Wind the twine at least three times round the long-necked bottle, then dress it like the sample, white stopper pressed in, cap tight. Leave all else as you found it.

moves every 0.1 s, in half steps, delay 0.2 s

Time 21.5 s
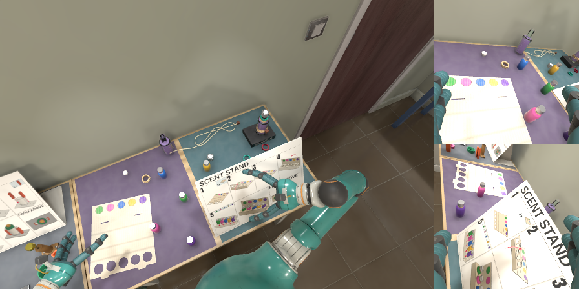C561 R516684305414549515492459591126t500425646i512574647m488574647e612709322 L382703276522541589593465493126t500575645i512426647m488426647e384709158

hold
R500496500 L500496500
R501486498e498488501 L501486498e492506506
R501474498e498476501 L501474498e489504509
R501464498e498466499 L500462500e488494511
R501456498e498460499 L500454500e487488515
R500458500502500501500e499460498 L500456500e490484512
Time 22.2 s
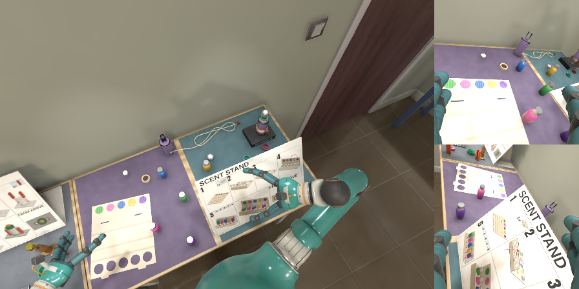C561 R516680305414549515492459591126t500425646i512574647m488574647e611706322 L382698276522540589593465493126t500575645i512426647m488426647e383710159

R500466500e503468497 L500466500502500501500e496478505
R500466500e503468497 L500466500e497476503
R500464500e503466497 L501464498e497474503
R500462500e503462497 L500462500e496470505
R501460498e504460495 L500460500e496466505
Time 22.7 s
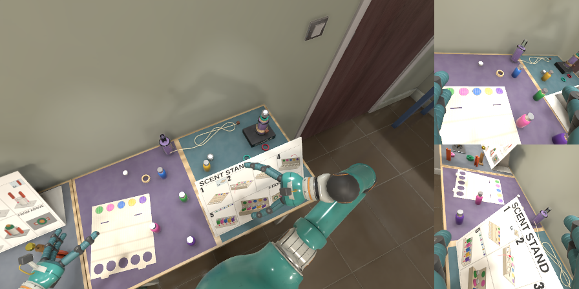C561 R516669305414549515492458590126t500425646i512574647m488574647e611696321 L382687276522539589593465493126t500575645i512426647m488426647e381705162

R501458498e504460495 L500456500499500502500e496464505
R500460500e504462495 L501460498e499466504
R500466500e504468495 L501466498e498470499
R501468498e506470495 L500468500e498472499
R501464498e506466493 L500464500e498468499
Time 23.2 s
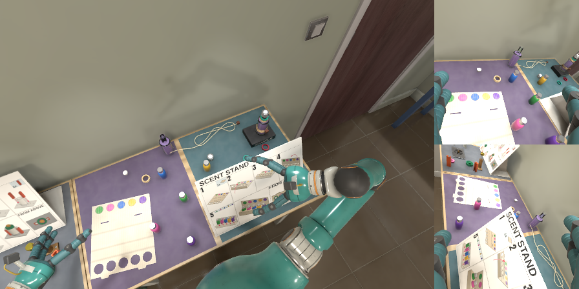C561 R516659305414549515492458590126t500425646i512574647m488574647e612684320 L382677276522540589594465493126t500575645i512426647m488426647e380695163

R500464500e506466493 L500464500e500468500
R500468500e506468495 L501468498e501470498
R500464500e509464492 L500464500e501464498
R500460500e510458488 L500460500e502460499
R499464502500500500500e510460488 L500464500e502462499
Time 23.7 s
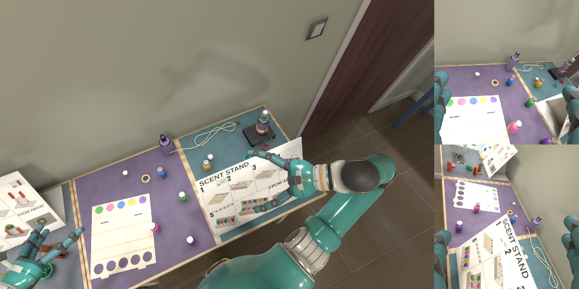C561 R516648304414549515492458590126t500425646i512574647m488574647e613675318 L382666276522540589594465492126t500575645i512426647m488426647e380687163

R499472502e510466488 L498474501e504462495
R497484503498500499500e509478492 L497488503498500499500e503474497
R496498505e500492500 L499502504e497494503
Re500502500 L499508504e498508506
R499500502
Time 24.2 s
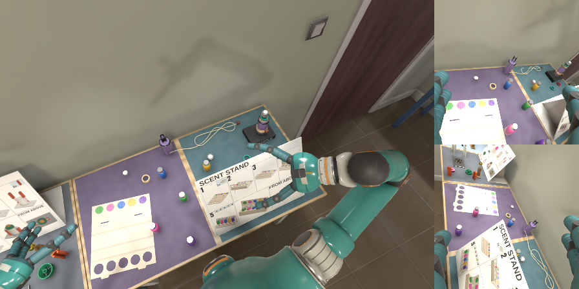C561 R516641305414549515492459591126t500425646i512574647m488574647e616665315 L382659276522540589593465492126t500575645i512426647m488426647e381677163

R501494498
hold
hold
hold
hold
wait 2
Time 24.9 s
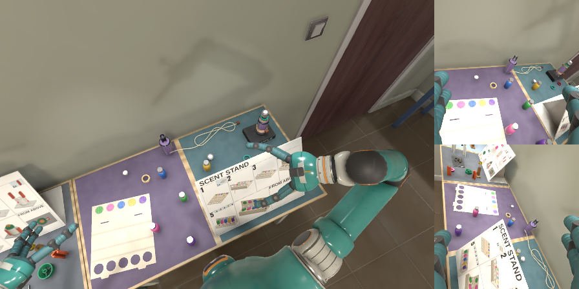C561 R516641305414549515492459591126t500425646i512574647m488574647e616665315 L382660276522540589593465493126t500575645i512426647m488426647e380678164

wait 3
R499500502498500499500
R498500506496502501500 L500498500
R495498509495502503500e491502508
R494498513495502503500e491504510
R493500517493504502500e493506510
R490500520491504503500e493506508
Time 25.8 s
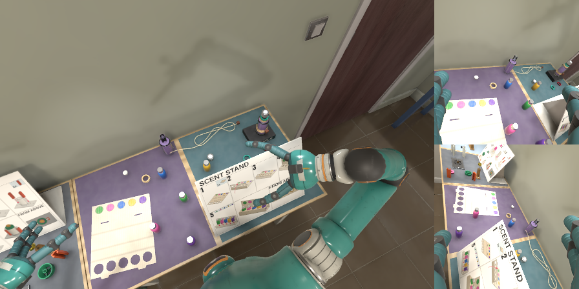C561 R515641307414549514493462592126t500425646i512574647m488574647e615666316 L382660276522540589593465493126t500575645i512426647m488426647e380678164

R487500521489504503500e492508512
R486504525487506502500e487510517
R484502526487506502500e490506514
R481504528487506502500e487506515
R478504531486508504500e484506518
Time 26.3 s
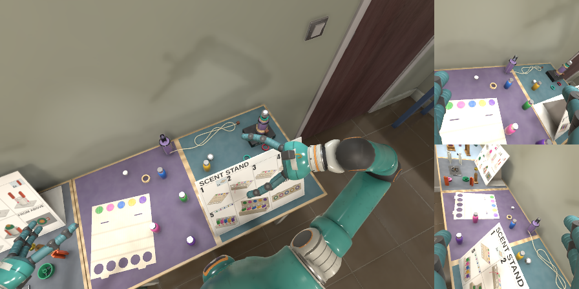C561 R512642313413548513498471596126t500425646i512574647m488574647e612667319 L382660277522540589593465493126t500575645i512426647m488426647e380678164

R476508532484508504500e477508520
R471508533483508501500e477504522
R467512534481508501500e475502522
R466512532483506501500e475504522
R461516532484506499500e472502523
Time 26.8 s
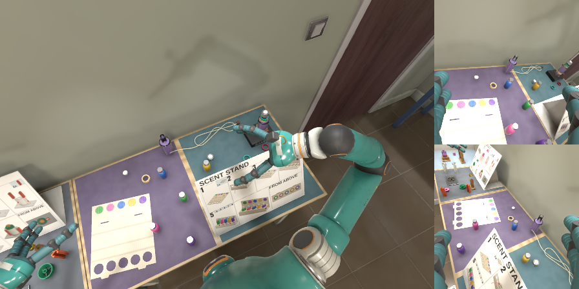C561 R505644322413549512506486599126t500425646i512574647m488574647e607669324 L382660277522541589593465493126t500575645i512426647m488426647e380678164

R457522533482508497500e467502526
R456520529484510497500e466496523
R452526528485510495500e466496523
R450528527485508494500e464492523
R449526524485508494500e463486520
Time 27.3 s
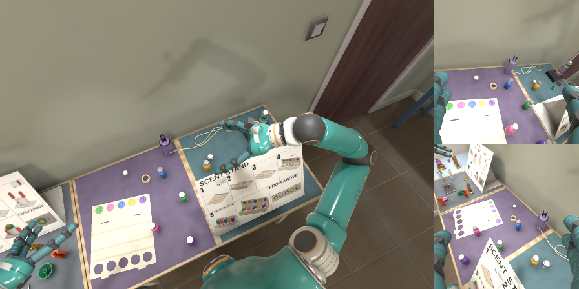C561 R494650330415552510513502599126t500425646i512574647m488574647e599669331 L382660277522541589593465493126t500575645i512426647m488426647e380677163

R445532523486510492500e463486520
R446536521490512491500e459484519
R448536520493512489500e459482517
R449538518493510488500e460478515
R451540517495512488500e461472511
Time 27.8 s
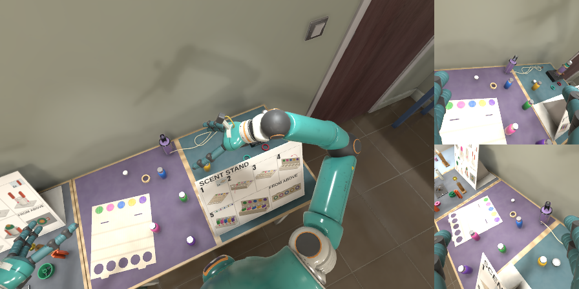C561 R479658337421560511523513597126t500425646i512574647m488574647e588666337 L382660277522540589593465493126t500575645i512426647m488426647e380677163

R453538517498512487500e462470509
R457540519500512487500e460468507
R463540520502514486500e463464504
R469540520504516487500e464466502
R471532521506514487500e465464500
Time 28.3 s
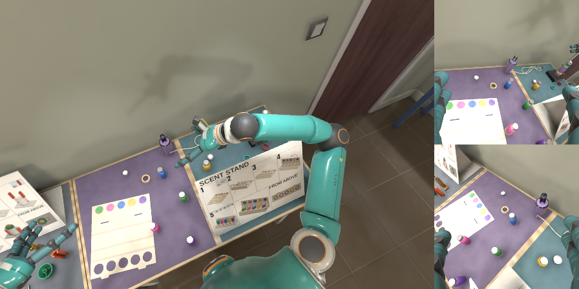C561 R466670342430570517535513593126t500425646i512574647m488574647e577658340 L382660277522541589593465493126t500575645i512426647m488426647e380677163

R476534524506514487500e470462497
R481532528508516488500e470462495
R487526530512516489500e470466495
R491522531512514489500e475464493
R497522532512514489500e476462489 Le501494496
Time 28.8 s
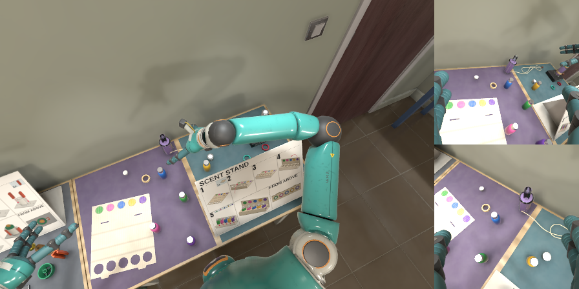C561 R460679349441576529548503588126t500425646i512574647m488574647e567648339 L382660277522541589593465493126t500575645i512426647m488426647e380678164

R500516534514514489500e481462488 Le498504501
R504514535513514491500e483470489
R504502535514514494500e483468487
R507504533512512493500e483470487
R509502532512512493500e487474488
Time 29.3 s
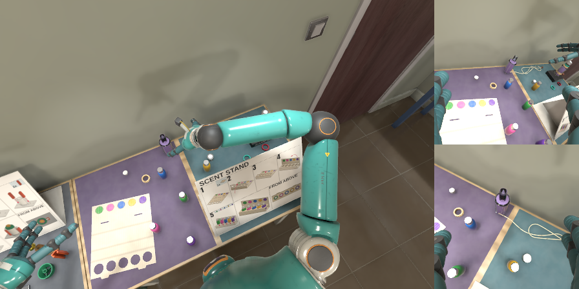C561 R460684359455576547560487579126t500425646i512574647m488574647e561639337 L382660277522540589593465493126t500575645i512426647m488426647e380678164

R510496530512510495500e489476488
R510498528512510495500e491478489
R510496524509508497500e491480489
R511498520507506496500e494486492
R509494517507506498500e496488493
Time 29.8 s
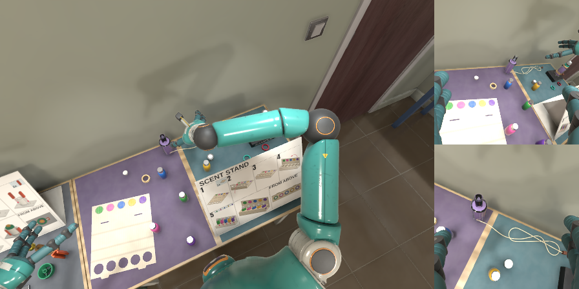C561 R463684368464572559566475571126t500425646i512574647m488574647e558631333 L382660277522540589593465493126t500575645i512426647m488426647e380677163

R506496514506506500500e496488493
R503498509504504499500
R503496505
hold
hold
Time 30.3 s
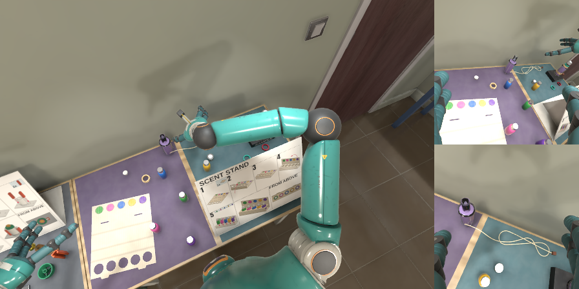C561 R465683372468570564569471566126t500425646i512574647m488574647e557628331 L382660276522540589593465493126t500575645i512426647m488426647e380678164

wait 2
L498502499499498498500
L496504501498496493500
L495504503497496491500e499502504
L493508504496494486500
L493510504495492482500e496510507
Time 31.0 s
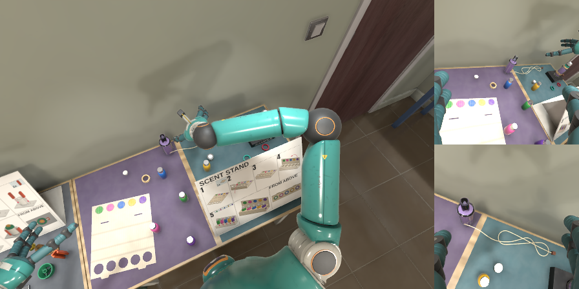C561 R465683372468570564569470566126t500425646i512574647m488574647e557628331 L382660276522541589593464494126t500575645i512426647m488426647e380678163

Re499506502 L490516505492490479500e495514511
L488512507491488474500e494514513
L488506507491486472500e497504510
R502512499499500498500 L487530509487486467500e494516513
L488520513487484465500e494516515
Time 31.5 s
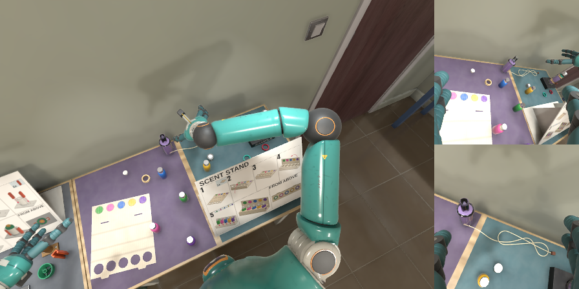C561 R465681372467569565569471566126t500425646i512574647m488574647e557627331 L379662278522541588584447504126t500575645i512426647m488426647e379680166

R500506500 L485528514484482462500e492518519
L487520515485480460500e494514521
L489532517481478457500e493516523
L489530522482478455500e493514525
L491536524479478452500e492516527
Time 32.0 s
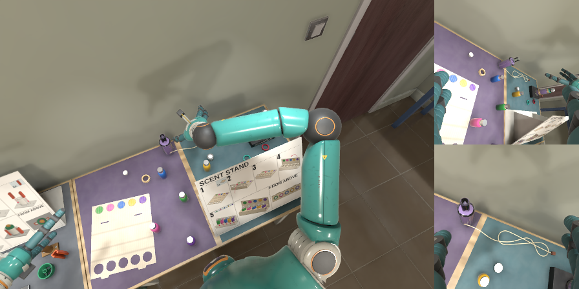C561 R465683372468570564569470566126t500425646i512574647m488574647e557628331 L376670281524545586559423525126t500575645i512426647m488426647e377684171

L493534525477476451500e491512529
L496534526475474451500e492512533
L500538529473472450500e492512535
L502536534471472450500e492510539
L504540535469470449500e492510541
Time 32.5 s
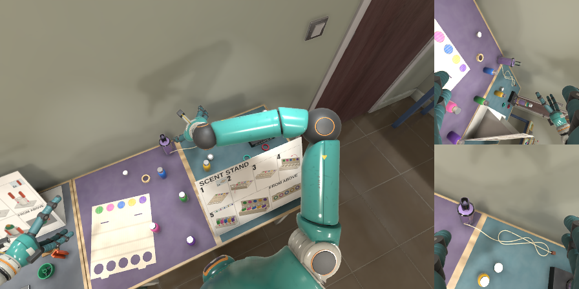C561 R465683372468570564569470566126t500425646i512574647m488574647e557628331 L374679288527551581512414550126t500575645i512426647m488426647e375688179

L508534536469468451500e493506544
L510540536466468452500e494508548
L512534537466466454500e494500548
L514538538463464456500e495496546
L518534537463464458500e496494549
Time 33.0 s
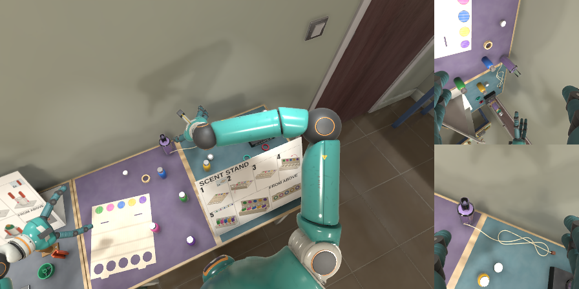C561 R465682372468570564569470566126t500425646i512574647m488574647e557628331 L375690297532560574458439568126t500575645i512426647m488426647e373690191

L520530537461462461500e497492551
L518530537460460465500
L519528535462458468500
L519524533462458472500
L520522531461456476500e504480549
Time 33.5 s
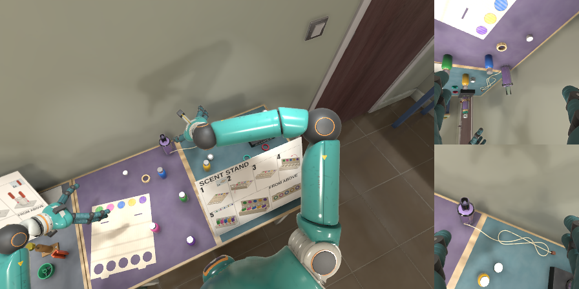C561 R465683372468570564569470566126t500425646i512574647m488574647e557628331 L380700308534572561420488559126t500575645i512426647m488426647e372689205

L519520528463456478500e505474547
L515516525465454483500e505474545
L513516525467454486500e508476544
L510510522470454489500e508474542
L509506519473454494500e509472540
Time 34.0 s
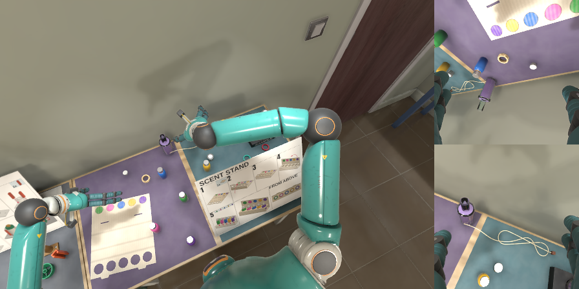C561 R465683372468570564569470566126t500425646i512574647m488574647e557628331 L385706316529584547405522520126t500575645i512426647m488426647e373683218

L507508519474454496500e509472538
L506502516476454497500e512470537
L502498513479454500500e512470531
L500496513482456503500e512470529
L499498512484458504500e512474529
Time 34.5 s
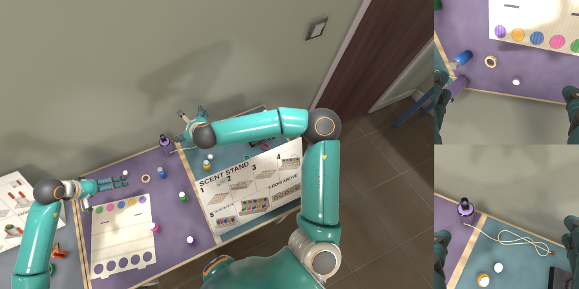C561 R465683372468570564569470566126t500425646i512574647m488574647e557628331 L387708321517593533408528471126t500575645i512426647m488426647e376676229

L497494510488462505500e512474524
L496492507490464505500e511474520
L494488507492466506500e511474520
L494492505494468507500e509480517
L494492505494472507500e511482514
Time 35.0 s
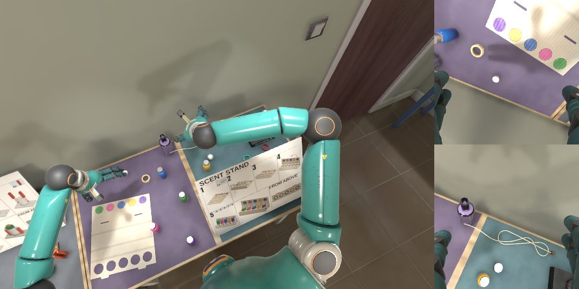C561 R465683372468570564569470566126t500425646i512574647m488574647e557628331 L387707324503597524426518435126t500575645i512426647m488426647e379668237

L494490505496476505500e509482513
L497492503498480506500e507486511
L498496501499484504500e505488510
L498490501499490502500
L498500499498492501500
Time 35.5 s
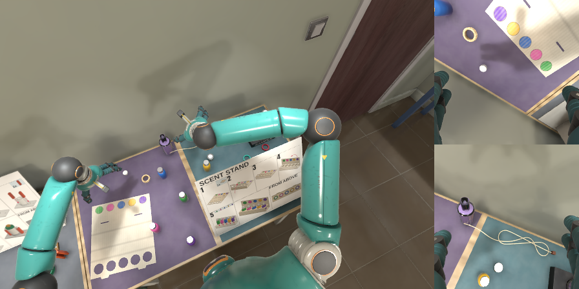C561 R465683372468570564569470566126t500425646i512574647m488574647e557628331 L385705324492598519444511418126t500575645i512426647m488426647e382663241

L498496501
hold
L500500500
hold
hold
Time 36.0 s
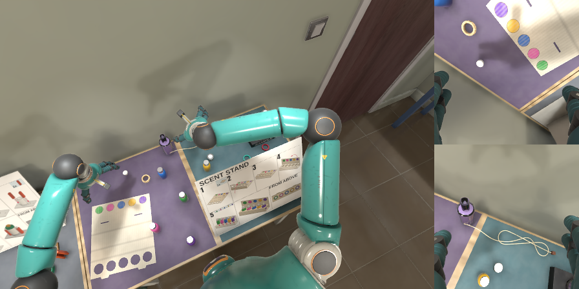C561 R465683372468570564569470566126t500425646i512574647m488574647e557628331 L384704325489598517450510414126t500575645i512426647m488426647e382662242

hold
B502496498
B504490495
B506483491
R505502506 B509478488
B511474486
B512470484
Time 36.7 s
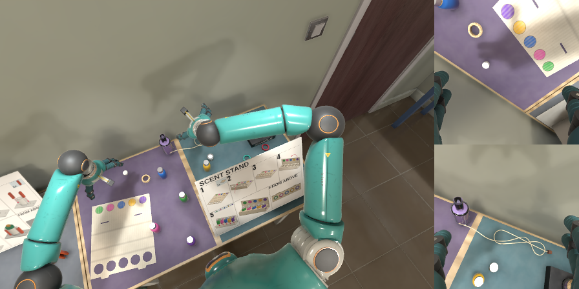C561 R469683376469570565569470565126t500425646i512574647m488574647e561628334 L388704330490598518448510415126t500575645i512426647m488426647e385662247

B513467483
B513465482
B513465482
B513466482
B513468483
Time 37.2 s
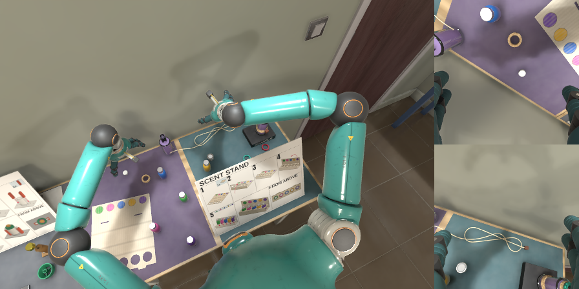C561 R488683391473570566573470561126t500425646i512574647m488574647e579628345 L404704349491598518444510418126t500575645i512426647m488426647e398662269

B511471484
B510476486
B508480489
B506485493
B503492496
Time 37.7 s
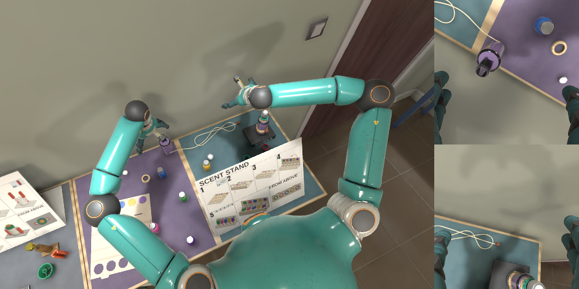C561 R513683408477570568577470556126t500425646i512574647m488574647e598628354 L427704373492598519438510422126t500575645i512426647m488426647e413662290

hold
hold
hold
hold
hold
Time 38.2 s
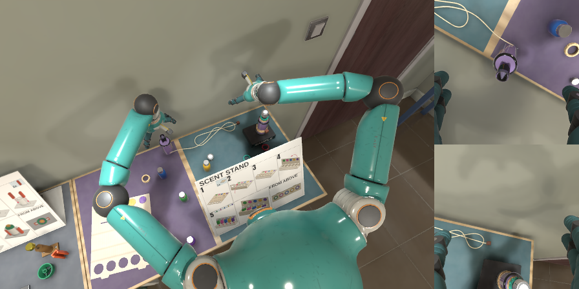C561 R518683411478570568578470555126t500425646i512574647m488574647e603628357 L431704377492598519437510423126t500575645i512426647m488426647e417662295

R499510502498504501500t500506500i500494500m500494500 L499502502498500499500t500494500i500506500m500506500
R497522503494508500500t500512500i500488500m500488500 L499504504494498498500t500488500i500512500m500512500
R496538507489512501500t500511500i500489500m500489500 L498508508489496495500t500488500i500512500m500512500
R497550512485516502500t500509499i500490499m500490499 L499512512487496494500t500490500i500511500m500511500
R495560515483520501500t500507500i500489500m500489500 L497514516487496494500t500493500i500511500m500511500
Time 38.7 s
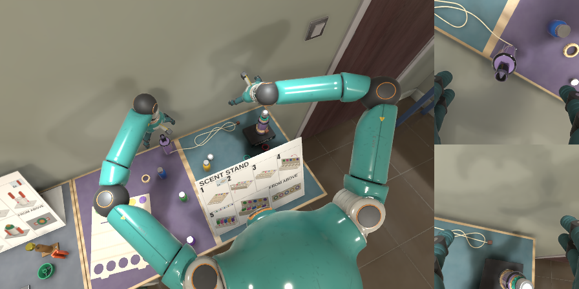C561 R518684411479571568579471554124t500429646i512570647m488570647e601629357 L431704377493598518437509423125t500571646i512430647m488430647e418662296

R495564515483522501500t500506500i500489500m500489500e459522517 L498514514487496494500t500495500i500511500m500511500
R496568513481524501500t500506500i500488500m500488500e458524517 L498514514489494495500t500495500i500511500m500511500
R496568513481526501500t500507500i500489500m500489500e458528517 L499514512490494497500t500494500i500511500m500511500
R495570515484526499500t500507500i500489500m500489500 L499514512492496498500t500492500i500511500m500511500
R495568515484524499500t500508500i500488500m500488500 L499514510494496498500t500492500i500504500m500504500
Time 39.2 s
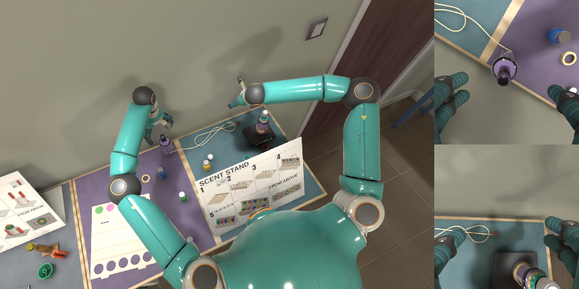C561 R517701415491581558589480541089t500444646i512550647m488550647e592635362 L431708381498600505442503419090t500557646i512450647m488450647e425663304

R494568515484526499500t500509500i500488500m500488500 L498510508498496499500t500491500i500505500m500505500
R494568515485526500500t500509500i500488500m500488500 L498506506t500491500
R494568513486526498500t500509500i500488500m500488500 L499504504498498499500t500500499
R495566515487526496500t500509500i500489500m500489500e450546506 Lt500489498i500512498m500512498
R496562513488524497500t500512500i500494500m500494500e451544504 L500500500500500500500t500499500i500501500m500501500
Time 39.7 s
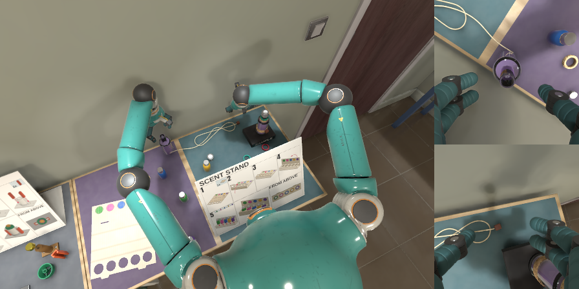C561 R516721419505589545597485520060t500456646i512533647m488533647e580646367 L430711383500600500444500417068t500545646i512460647m488460647e430664309

R497554512490520497500t500512500i500496500m500496500e460544503 Lt500487499i500507499m500507499
R497542510492516498500t500512500e468538501 Lt500501501i500495501m500495501
R496526505496512499500t500507498i500493498m500493498
R499516502498506499500t500503500i500499500m500499500 L502500501t500505500
Rt500502500i500501500m500501500
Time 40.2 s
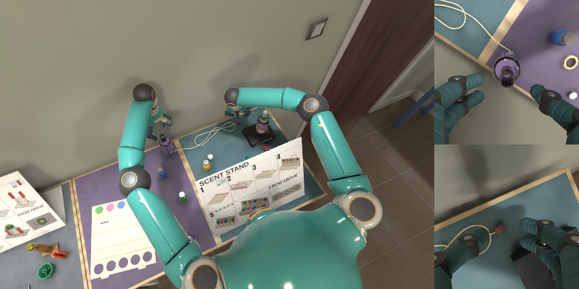C561 R515736422516593533598483501034t500472646i512523647m488523647e568658368 L430711383500600500445500417052t500536645i512466646m488466646e430664309

hold
hold
R500508500 L498510499500494500500
R499516502 L498520499500488500500
R499526502 L499534498500482500500
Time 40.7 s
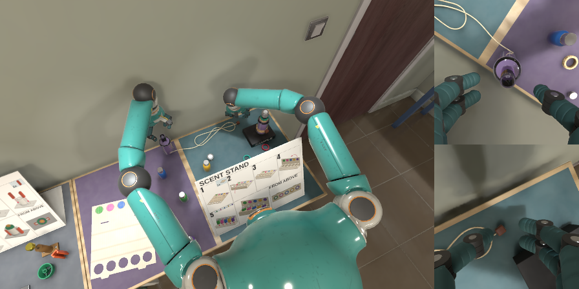C561 R515738422517593531598483499029t500476646i512522646m488522646e566660368 L430711383500600500445500417062t500540645i512462647m488462647e430664309

R498532501 L499546498500480500500
R498536499 L498554499500482500500
R499534502 L498556499500486500500
R501528502 L500552500500492500500
R499520502 L500546500500496500500
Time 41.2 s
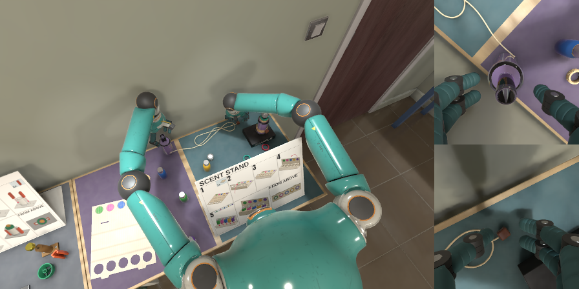C561 R515746422517593531598482499029t500476646i512522647m488522647e565665368 L430721383500600500458500409062t500540645i512462647m488462647e428669308

R500514500 L501536498
R500508500 L500524500
R500504500 L498512499
hold
hold
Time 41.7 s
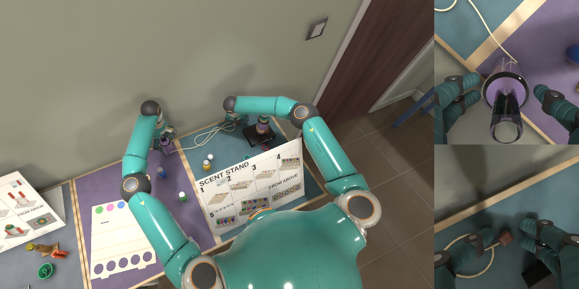C561 R515751423517593531598482499029t500476646i512522647m488522647e564668368 L430733383500600500462500407062t500540645i512462647m488462647e428675308

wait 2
Rt500504500i500496500m500496500 Lt500496500i500504499m500504499
Rt500505500i500495500m500495500 Lt500495500i500505499m500505499
Rt500505500i500495500m500495500 Lt500495500i500505500m500505500
Rt500505500i500495500m500495500 Lt500495500i500505500m500505500
Rt500505500i500495500m500495500 Lt500495500i500505500m500505500
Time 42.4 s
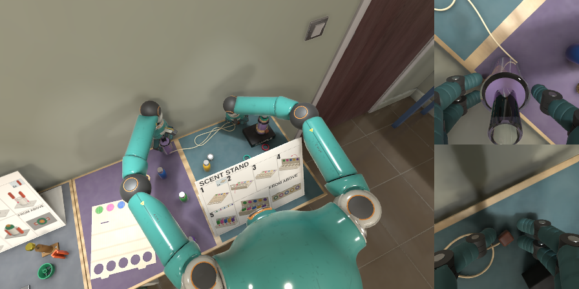C561 R515751423517593532598482499023t500479646i512520647m488520647e564668368 L430733383500600500462500407056t500538645i512464646m488464646e427675308

Rt500505500i500495500m500495500 Lt500495500i500505500m500505500
Rt500505500i500495500m500495500 Lt500495500i500505500m500505500
Rt500503500i500495500m500499500 Lt500501500i500505500m500500501
Rt500499500i500495500 Lt500495499i500504499m500504499
Ri500495500 Lt500488497i500508498m500509498
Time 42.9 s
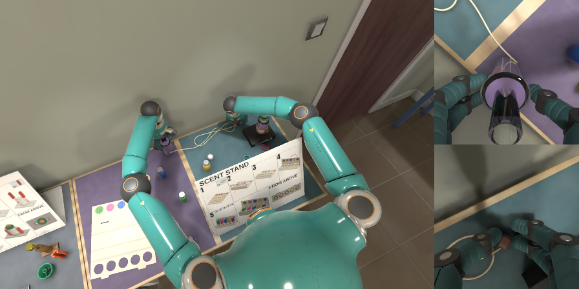C561 R515751423517593532598482499009t500486646i512512647m488514647e564668368 L430733383500600500462500407044t500532646i512470647m488470647e427675308

Ri500495500 Lt500482495i500511497m500513497
Rt500505499i500498499m500497499 Li500511497
Rt500511496i500495497m500492497 Lt500484496i500513497m500513497
Rt500516493i500492495m500488495 Lm500514497
R500498500t500515493i500491495m500486494
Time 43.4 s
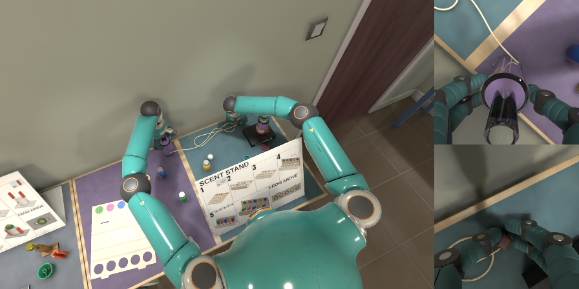C561 R515751423517593532598482499006t500487646i512506646m488514647e564668368 L430733383500600500462500407041t500529645i512472646m488471646e427675308

R500494500t500512494i500494497m500485494 L500498500
R500488500500498500500t500511495m500484494 L501494498
R501470498501496502500 L496492493500502500500
R501450496503492505500t500510495m500490496e525456501 L492490485
R504428495503488509500t500510495i500494498e539440501 L487492473500504500500
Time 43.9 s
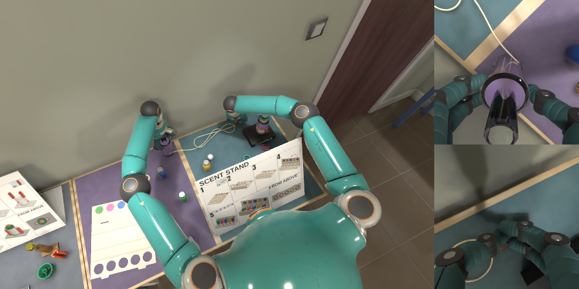C561 R515749423517593532598483500000t500495643i512501643m488505644e565667368 L430732382500600500462500408040t500529645i512472646m488471647e427675308

R504414495507486511500t500497503i500503504m500504504 L484492464500506500500
R506404495511486512500t500499503m500502503 L482496463500508500500
R506400495513486512500t500500502i500502502 L484500468500506500500
R505404497515488513500t500503499i500498499m500498499e554442487 L490504478500504500500
R502426499512492510500t500510495i500492496m500493497e538454486 L495502488
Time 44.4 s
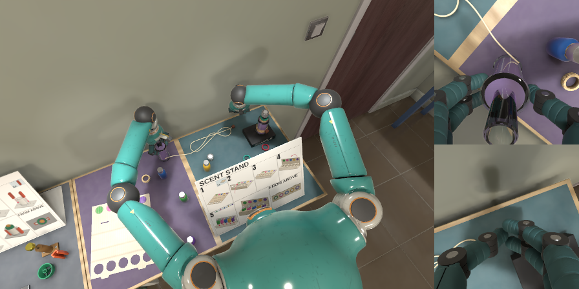C561 R516729422505592539599490509000t500493645i512503646m488506646e576652368 L426731375500600500458500409040t500529645i512472646m488471647e420674300

R502464501505496504500t500514493i500489495m500489496
R500494500t500506497i500495498m500495498
Rt500500499i500499500m500500501 L499498502
Rt500501500
Rt500501500
